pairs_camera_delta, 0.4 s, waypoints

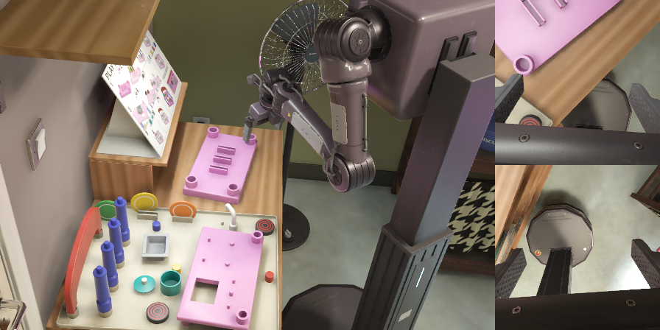R 350 -404 1762, -7 77 63, 85 -29 44, 110. L 46 -101 1723, -16 61 77, 82 -36 45, 110. Base. Camera 1995, 7 -77 -63

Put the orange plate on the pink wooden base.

R: position x=+0 y=+0 z=+0 | L: position x=-118 y=+87 z=-31 rotation rx=-3.9 ry=-18.5 rz=-20.4 | base forward=+0 left=+0 turn_left=+0.0
